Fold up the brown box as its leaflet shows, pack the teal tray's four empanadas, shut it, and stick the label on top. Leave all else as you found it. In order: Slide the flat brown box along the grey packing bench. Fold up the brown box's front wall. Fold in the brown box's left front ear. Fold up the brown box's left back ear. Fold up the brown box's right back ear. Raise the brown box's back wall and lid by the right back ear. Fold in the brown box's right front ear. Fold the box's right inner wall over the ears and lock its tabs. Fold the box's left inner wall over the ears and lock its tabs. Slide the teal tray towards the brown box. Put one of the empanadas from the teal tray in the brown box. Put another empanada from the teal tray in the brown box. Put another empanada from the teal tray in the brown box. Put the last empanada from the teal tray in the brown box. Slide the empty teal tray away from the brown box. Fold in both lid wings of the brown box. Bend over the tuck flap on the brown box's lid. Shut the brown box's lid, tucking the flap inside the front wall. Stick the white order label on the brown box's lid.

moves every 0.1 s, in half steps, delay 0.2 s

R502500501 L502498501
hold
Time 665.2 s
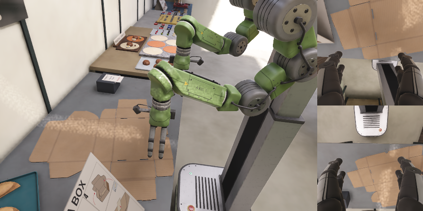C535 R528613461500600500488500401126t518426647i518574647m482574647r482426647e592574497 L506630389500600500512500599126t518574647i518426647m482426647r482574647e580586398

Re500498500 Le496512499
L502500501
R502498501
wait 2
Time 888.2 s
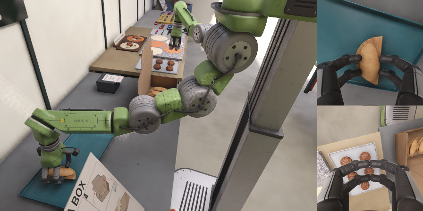C535 R532622591496599487466486407000t519493630i518506631m482506630r482493630e563573528 L417666375500600500499500400034t519526630i518476629m482474629r482526631e493598383

L501478516466500500500r500495497
L501476518462500500500t500497500i500503499m500505499r500493497
L503476520460500500500r500495498
L503478522460500500500i500503499m500505499r500495499
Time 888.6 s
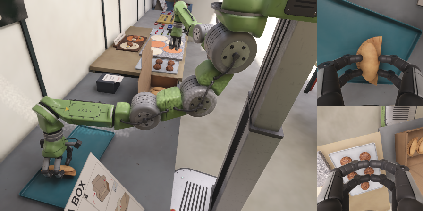C535 R532622591496599487466486407000t519493630i518506631m482506630r482493630e563573528 L417663377500598480499480402031t519524629i518477629m482476629r482524630e494598388

L503482522464500500500i500502500
L501486520468500502500
L503492520472500500500
L503498520476500501500t500498500i500502500m500504499r500496499
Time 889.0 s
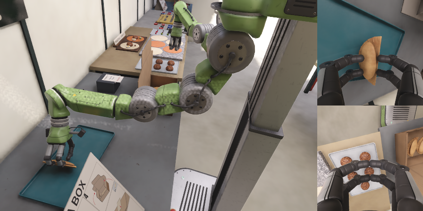C535 R532622591496599487466486407000t519493630i518506631m482506630r482493630e563573528 L417658381500589455499455411026t519522629i518480628m482478629r482522629e493597397

L501500518478500501500m500503500
L501500512484500501500m500502500
L502496502t500502501i500498501m500498501r500501500
L502496494506500498500t500505502i500494502m500494502r500505501
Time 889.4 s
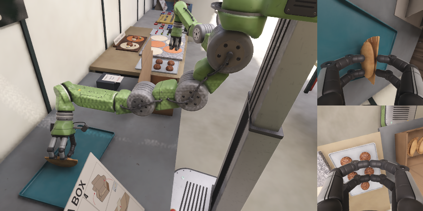C535 R532622591496599487466486407000t519493630i518506631m482506630r482493630e563573528 L417657384499580440499440420022t519520629i518482629m482481629r482520629e492596403

L502498492520500499500t500506502i500493502m500493502r500506502
L503502490532500500500
L503506490538500500500
L501506490540500500500r500501500
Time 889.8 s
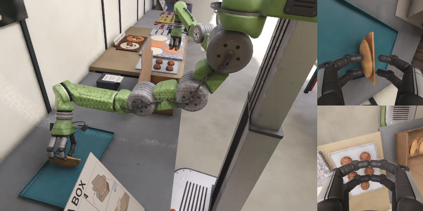C535 R532622591496599487466486407000t519493630i518506631m482506630r482493630e563573528 L417657384500584445499445416032t519525631i518477630m482476630r482524630e492596402

L501508490540500500500i500499500
L500510492540500500500t500499500i500501500m500501500r500499500
L500512494540500498500i500501500
L500512496538500498500t500498499r500499499
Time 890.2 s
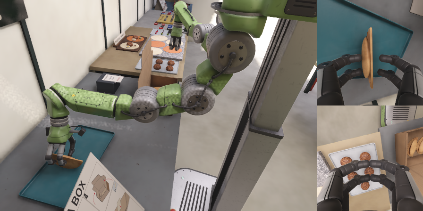C535 R532622591496599487466486407000t519493630i518506631m482506630r482493630e563573528 L417659384500596471499471404035t519526631i518475631m482474631r482525631e494597395

L502512498536500500500t500496498i500504498m500504498r500496498
Rm500499499 L502512502528500502500i500505498m500505498r500495498
L502508504
L502502506504500500500t500498500i500504499m500504499r500496499
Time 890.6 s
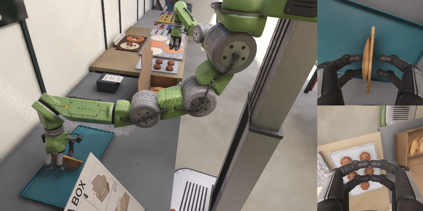C535 R532622591496599487466486407000t519493630i518506631m482506630r482493630e563573528 L417662384500600494499494400032t519524630i518476630m482476630r482524630e494596389

Rm500498499 L502500506t500498500
L502498504t500498500i500503500m500502500r500498500
L502498502t500497500i500503500m500503500r500498500
Li500503500r500497500
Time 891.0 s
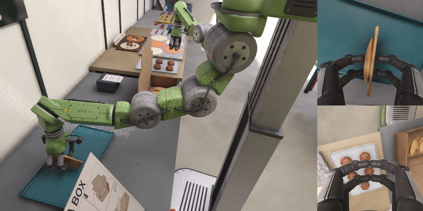C535 R532622591496599487466486407000t519493630i518506631m482506630r482493630e563573528 L417663386500600500499500400024t519521629i518481629m482481629r482519629e494597388

Lt500497500i500503500m500503500r500497500
Li500503500m500503500r500497500
Lt500497500r500497500
Li500504499m500503499
Lt500497499m500503499r500497499
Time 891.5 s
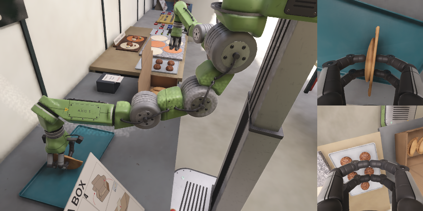C535 R532622591496599487466486407000t519493630i518506631m482506630r482493630e563573528 L417663386500600500499500400018t519517630i518484629m482484629r482515629e494597388

hold
L504482500
L508452504
L523434525500502500500e517496511
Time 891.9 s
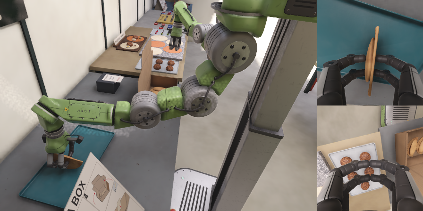C535 R532622591496599487466486407000t519493630i518506631m482506630r482493630e563573528 L417663386500600500499500400017t519517630i518484629m482485629r482515629e494596388

L549442559500504500500
Rm500497499 L567462584500506498500
L577476595500506498500
L578482597
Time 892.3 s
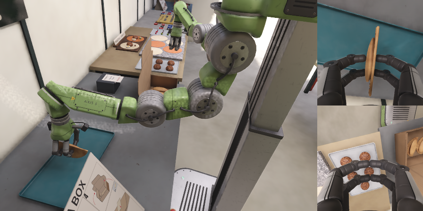C535 R532622591496599487466487407000t519493630i518506631m482506630r482493630e563573528 L423652394499600500497500400016t519517630i518484629m482485629r482515629e499597390

L578486597502504498500
L576486597502506498500
L579486595502506498500
L583484593502506498500
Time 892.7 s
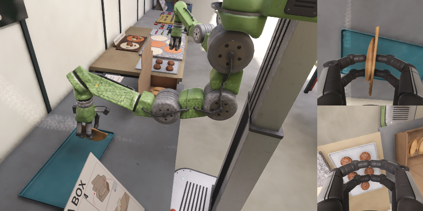C535 R532622591496599487466486407000t519493630i518506631m482506630r482493630e563573528 L439648413499600499494499400016t519517630i518484629m482485629r482515629e512598396

Rm500498499 L589484585500506498500
L598484572500506498500
L609484551e567500490
L618484535502504496500e573500478
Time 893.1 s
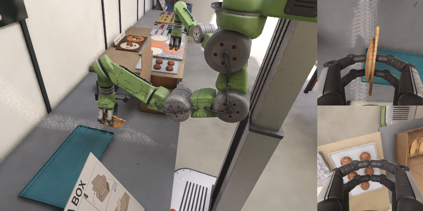C535 R532622591496599487466486407000t519493630i518506631m482506630r482493630e563573528 L456645432499600499490499401016t519517630i518484629m482485629r482515629e523598400

L623484525502506496500
L618484531
L611486547500502498500e545496479
L598486568e520496495
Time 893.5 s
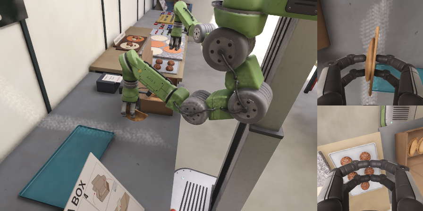C535 R532622591496599487466486407000t519493630i518506631m482506630r482493630e563573528 L479641439499600500486500401016t519517630i518484629m482485629r482515629e538597396

L585488587e499498514
L564488602506502498500
L544492611516502499500
L527494616524502499500
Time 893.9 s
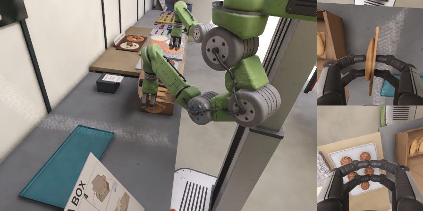C535 R532622591496599487466486407000t519493630i518506631m482506630r482493630e563573529 L498639454499600500486499401016t519517630i518484629m482485629r482515629e544596395

L517496617526500502500
L511496621526500502500
L509496621526502502500
L509498621526502502500
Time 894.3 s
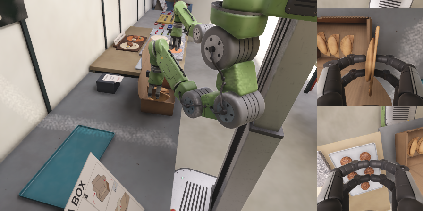C535 R532622591496599487466486407000t519493630i518506631m482506630r482493630e563573528 L503638478498599514485513402016t519517630i518484629m482485629r482515629e540598404

L509498621526502504500
L509496613526502504500
L508494601524502503500
Re500498502 L506510572520500501500e494516530
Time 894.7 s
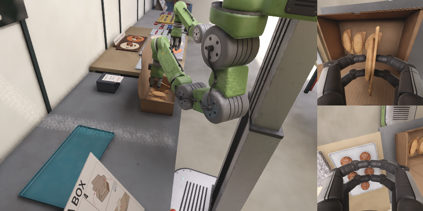C535 R532622591496599487466486407000t519493630i518506631m482506630r482493630e563573528 L504638504497596529483528406016t519517630i518484629m482485629r482515629e536599416

L504536538518500501500
L503562510516500499500
L502566502516502499500
L502564500514502499500
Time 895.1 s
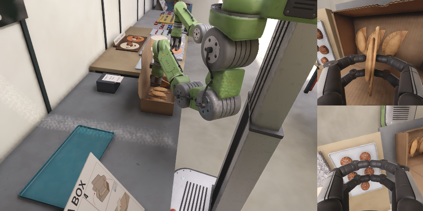C535 R532622591496599487466486407000t519493630i518506631m482506630r482493630e563573528 L505643517496591541483540410016t519517630i518484629m482485629r482515629e535601422

L500554500512502499500
L500542500510500499500
L502530500
L502518500504500500500
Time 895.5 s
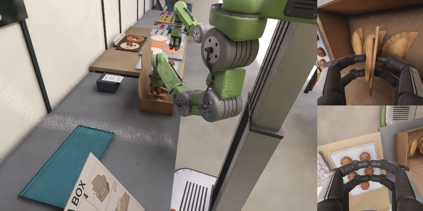C535 R532622591496599487466486407000t519493630i518506631m482506630r482493630e563573528 L505655518498587549482548414016t519517630i518484629m482485629r482515629e536607417

L502508498
hold
hold
hold
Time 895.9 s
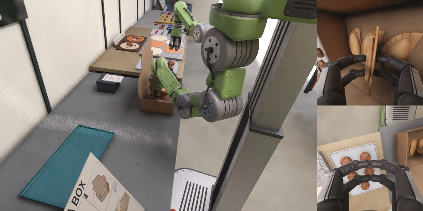C535 R532622591496599487466486407000t519493630i518506631m482506630r482493630e563573528 L505658518499586550482549415016t519517630i518484629m482485629r482515629e537609416

L500500498
L500500496
L500500494
L500500494
L500500494
L500502494m500501500r500498500
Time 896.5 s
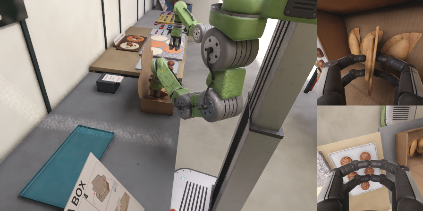C535 R532622591496599487466486407000t519493630i518506631m482506630r482493630e563573528 L505659518499586550482549415016t519517630i518484629m482485629r482515629e537610415

L500502494498500500500t500499500i500501500r500499500
L500500494t500501500i500499500m500499500r500501500
L500500494t500502500m500499500
L500502492t500500499i500500499m500500499r500500499
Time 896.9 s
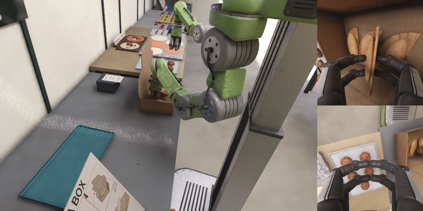C535 R532622591496599487466486407000t519493630i518506631m482506630r482493630e563573528 L505659517499587550482549415017t519517630i518484629m482485629r482515629e537610415

L501500490498500502500t500500499i500500499m500499500r500500499
L501500490t500501500i500498500m500498500r500502500
Rm500499499 L501500490496500502500t500508500i500491501m500491501r500509501
L499502488496498500500t500503501i500496501m500497501r500504501
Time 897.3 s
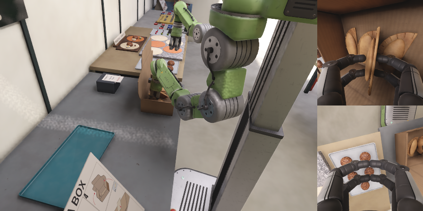C535 R532622591496599487466486407000t519493630i518506631m482506630r482493630e563573528 L505660516498587549482548414019t519518630i518484629m482484629r482515629e537610414

L501502488494498500500t500506501i500492501m500493501r500508501
Rm500498499 L501502486494500502500t499500500i500498501m500498501r500502501
L499502482492500502500t500506500i500493501m500492501r500508501
L498504474488498501500t500500499i500499500m500498500r500502500
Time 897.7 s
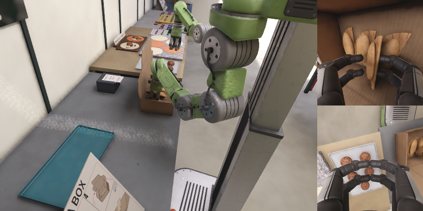C535 R532622591496599487466486407000t519493630i518506631m482506630r482493630e563573528 L504660514498589546483545413030t519524631i518478630m482479630r482521630e537610414

L498502474486498501500t500505500i500494500m500494500r500506500
L499500478486498503500t500507504i500492504m500491504r500509504
L499500486490500501500t500508504
hold
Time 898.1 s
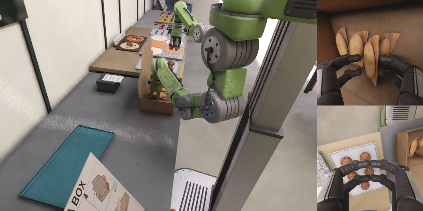C535 R532622591496599487466486407000t519493630i518506631m482506630r482493630e563573528 L504661509496592540483538409038t519527630i518473630m482474630r482527630e537609414

Lt500502501r500502501
Li500499500
L502494496t500501501i500498501m500499501r500501501
L504464494t500501501
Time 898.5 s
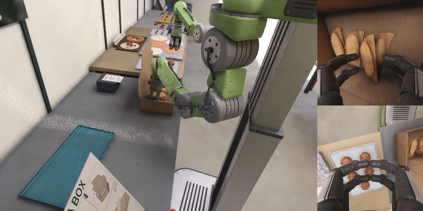C535 R532622591496599487466486407000t519493630i518506631m482506630r482493630e563573528 L504661508496593535483534408053t519535635i518466635m482465635r482535634e537608415

L505432490m500499501r500501501
L506406474496500500500
Rm500497499 L505404448490500499500t500498498i500503496m500503496r500497496
L501430414482498497500t500491495i500509495m500509495r500491495
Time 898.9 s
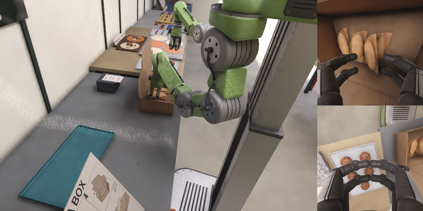C535 R532622591496599487466486407000t519493630i518506631m482506630r482493630e563573528 L504653507496593535483534408055t518536636i518464635m482464636r482536635e537607414

L497470384476498497500t500488496i500512496m500512496r500488496
L494496369470498496500t500491497i500511498m500511498r500489498
L492504365470500496500i500506499m500506499r500494499
L490508367470500494500i500505500m500506500r500495500
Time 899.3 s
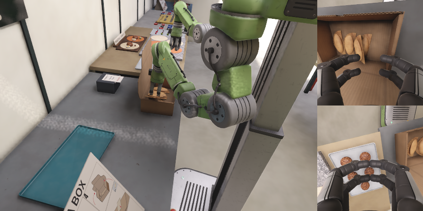C535 R532622591496599487466486407000t519493630i518506631m482506630r482493630e563573528 L504641488496597524484523404037t518526631i518473631m482473631r482527631e539602408

Rm500498499 L486508369470498494500t500495500i500504500m500504500r500496500e519490455
L467514374476490497500t500495499i500503499m500503499r500497499
L447520381484484497500t500499500i500502500m500502500r500498500
L430524396492470498500t500502500m500501500
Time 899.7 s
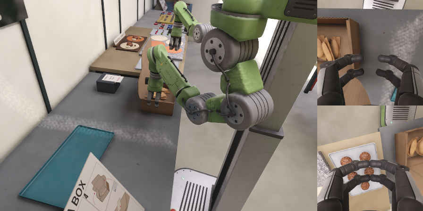C535 R532622591496599487466486407000t519493630i518506631m482506630r482493630e563573528 L501642461499600505486505401026t518522631i518479631m482480631r482521631e543599397

L419524415496460498500t500500499i500504499m500504499r500496499
L412524437496448500500t500498500i500501500m500501500r500499500
L411522453496442500500t500498500i500502499m500502499r500498499
L416518467496440500500i500499501m500499501r500501501
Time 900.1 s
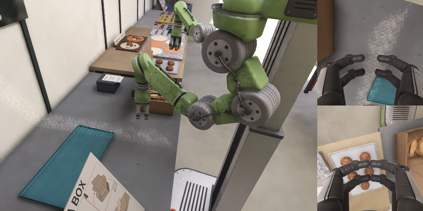C535 R532622591496599487466486407000t519493630i518506631m482506630r482493630e563573528 L486647442501600501508501400023t518521630i518482630m482482630r482518630e544600393

L423514477498440500500
L431516478498438502500
L435518474500438502500i500499500m500499500
L444522467500438504500
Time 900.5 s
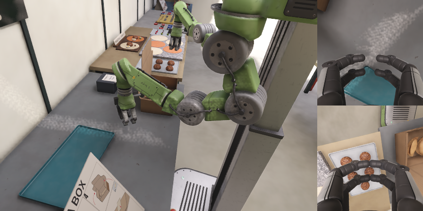C535 R532622591496599487466486407000t519493630i518506631m482506630r482493630e563573528 L471650436503600499544498410022t518519630i518482631m482482631r482518631e535599397

L454524459502440506500
L467528452502440506500
L473530446504440508500
L479532443504444508500
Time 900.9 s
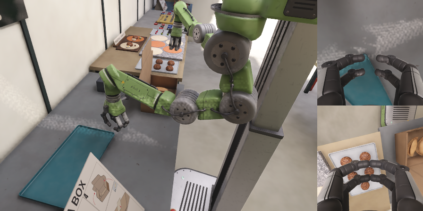C535 R532622591496599487466486407000t519493630i518506631m482506630r482493630e563573528 L459655429501600500581499441023t518519630i518481631m482481631r482519631e529599398

L483528447504452508500
L490518467502470506500
hold
L500500498
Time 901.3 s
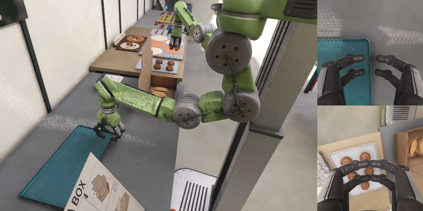C535 R532622591496599487466486407000t519493630i518506631m482506630r482493630e563573528 L455661420496600502596504471023t518519630i518481631m482481631r482519631e530601395

hold
L502502498t500497500i500503500m500502500r500498500
L502520498t500496499i500505498m500506498r500494498
L502538496t500498500i500502500m500502500r500498500
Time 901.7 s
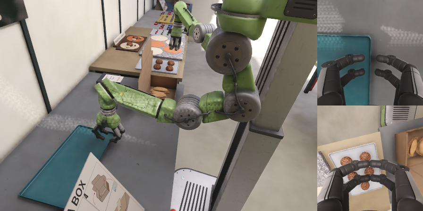C535 R532622591496599487466486407000t519493630i518506631m482506630r482493630e563573528 L454662419495600501597505476023t518519630i518481631m482481631r482519631e531602395

L500540498t500498499i500504498m500504498r500496498
L500530498t500493497i500511495m500511495r500489495
L500516498t500501500i500501500m500501500r500499500
Lt500496498i500507497m500507497r500493497
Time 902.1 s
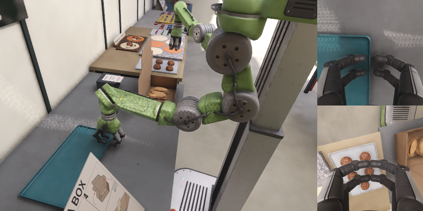C535 R532622591496599487466486407000t519493630i518506631m482506630r482493630e563573528 L454668418495600501597505476015t518516630i518485629m482485629r482515630e531604395

Lt500502502i500494503m500494503r500506503
Lt500499502i500500503m500500503r500500503
Lt500497502i500497503m500497503r500498503
Lt500495501i500499501m500499501r500496501
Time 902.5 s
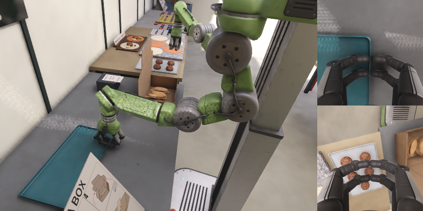C535 R532622591496599487466486407000t519493630i518506631m482506630r482493630e563573528 L454670418495600501597505476007t518513628i518490628m482490628r482509628e531604395

Lt500495500r500495500
Lt500495500i500499500m500499500r500495500
Lt500496500
Lt500496500r500500499
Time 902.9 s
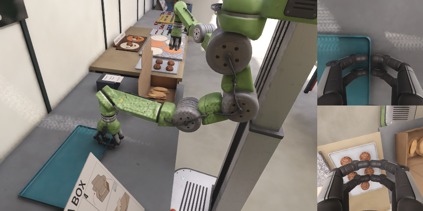C535 R532622591496599487466486407000t519493630i518506631m482506630r482493630e563573528 L454670418495600501597505476006t519509630i518487630m482487630r482508631e531604395

Lt500497497i500509496m500509496r500492495
Lt500492492i500517489m500518489r500484487
Lt500487489i500524483m500525483r500477482
Li500522485m500522485
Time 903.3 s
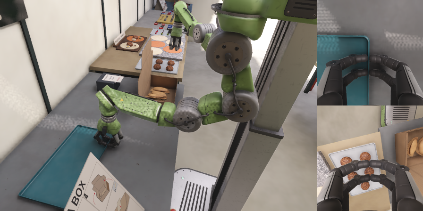C535 R532622591496599487466486407000t519493630i518506631m482506630r482493630e563573528 L454670418495600501597505476000t519505630i518489630m482489630r482505630e531604395

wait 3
Rm500499499
hold
hold
Rm500498499 L487498483500494500500
L470498466500488500500
L457498451500482500500
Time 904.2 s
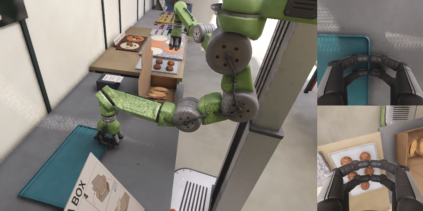C535 R532622591496599487466486407000t519493630i518506631m482506630r482493630e563573528 L454670418495600501597505476000t519504629i518490629m482490630r482505630e531604395

L453498445500480502500
L451500443500480502500
L451498443500480502500
L449498443500478500500
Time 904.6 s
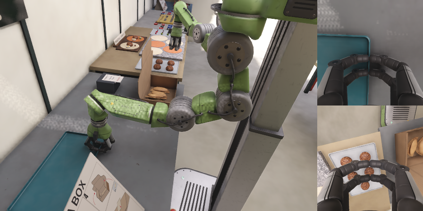C535 R532622591496599487466486407000t519493630i518506631m482506630r482493630e563573528 L445670409495600501599505488000t519504629i518490630m482490630r482504630e525604394

L449498443500478502500
L449498443500480502500
L451498445500480502500
L449498445500478502500
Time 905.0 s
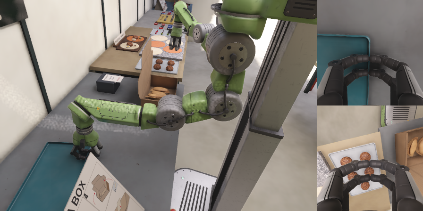C535 R532622591496599487466486407000t519493630i518506631m482506630r482493630e563573528 L436670399495600500600505501000t519504629i518490630m482490630r482504630e515602392

L449498445500478502500
L449498443500480502500
Rm500497499 L449498443500480502500
L451498445500480502500
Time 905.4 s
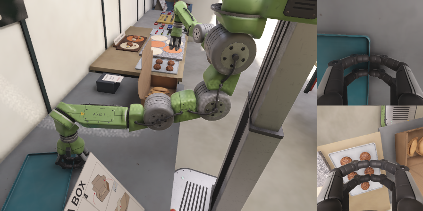C535 R532622591496599487466486407000t519493630i518506631m482506630r482493630e563573528 L424670387495600499598505517000t519504629i518490630m482490630r482504630e505598389

L451498445500480502500
L449498443500480502500
L449498445500480502500t500488491m500522483r500477481
L453500451500480502500
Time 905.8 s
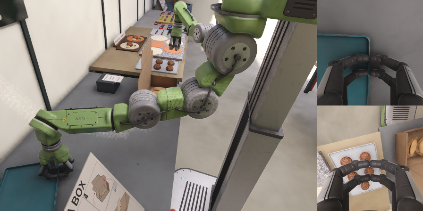C535 R532622591496599487466486407000t519493630i518506631m482506630r482493630e563573528 L413670376495600499595505530000t519504629i518490630m482490630r482504630e493593384

L460500458500482502500
Rm500498499 L472498468500486502500
L481498477500490502500
L491498487
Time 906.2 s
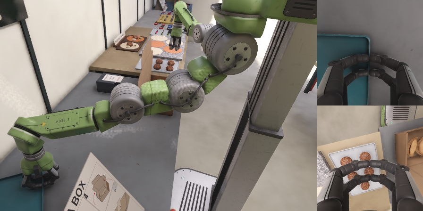C535 R532622591496599487466486407000t519493630i518506631m482506630r482493630e563573528 L404670366496600498591505542000t519504629i518490630m482490630r482504630e481585379

hold
hold
hold
hold
L502498500500500500500
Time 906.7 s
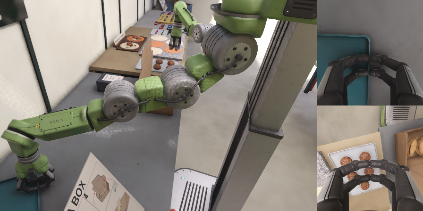C535 R532622591496599487466486407000t519493630i518506631m482506630r482493630e563573528 L402670364495600498589505545000t519504629i518490630m482490630r482504630e477581377

L504498502
hold
hold
hold
R500500500502488502500t500499500i500500499m500500499r500500499 Lt500494496i500512493m500512492r500487491
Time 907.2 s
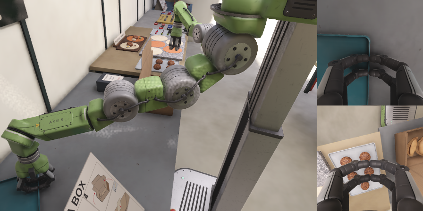C535 R532622591496599487466486407000t519493630i518506631m482506630r482493630e563573528 L402670364496600498589505545000t519504629i518490630m482490630r482504630e477581377

R500500502504476504500t500491501i500509500m500509501r500492501 Lt500501500i500501500m500501500r500499500
R500502502504470506500t500483501i500518500m500518501r500483501 Li500499500m500499500r500501500
R500502502504470506500t500482502i500520501m500520501r500481501 L502492500t500502500i500498500m500498500r500502500
R498500502504472504500i500514500m500514500 L504468502500504500500t500502500i500498500m500498500r500502500
